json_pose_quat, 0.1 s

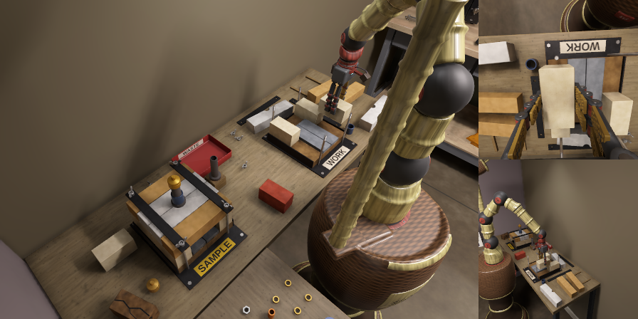R 472 -139 169, 0 0 -100, -39 92 0, 56. Base. Camera -327 612 981, 62 -26 -74, -39 -92 0
{"arm": {"position": [0.472, -0.139, 0.169], "rotation": [0.002, -0.198, 0.980, 0.001], "gripper": 0.056}, "base": [0.000, 0.000, 0.000]}

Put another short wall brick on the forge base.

{"arm": {"position": [0.468, -0.141, 0.166], "gripper": 0.044}}
